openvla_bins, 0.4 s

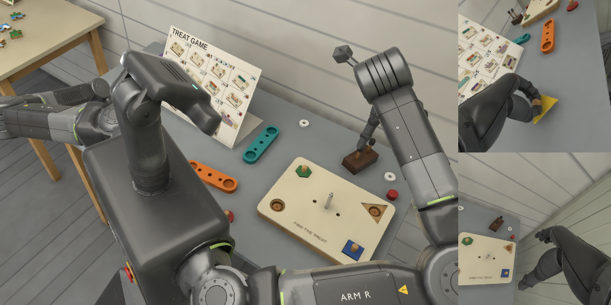R 315 -42 765, -1 65 76, 85 -39 35, 96, tips 15 -12 123, 21 106 124, 4 106 125, -13 107 122, -28 104 102. L -316 -55 1310, 0 65 76, -100 -1 0, 10, tips 15 -34 124, 24 -59 125, 7 -59 125, -9 -41 57, -21 -41 52. Base. Camera 1010, 1 -65 -76

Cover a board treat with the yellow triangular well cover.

128 128 128 128 128 128 255 128 128 128 128 128 128 128 128 128 128 128 128 128 128 128 177 106 94 128 126 127 0 128 128 128 128 128 128 128 128 128 127 127 128 128 127 127 128 128 128
